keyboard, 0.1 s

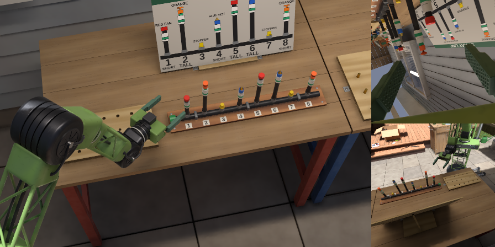R -71 1523 937, 61 22 76, -78 1 62, 94. Base. Camera 1736, -1 87 50, 100 1 0

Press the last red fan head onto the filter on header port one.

> a5 r15 s9 z10
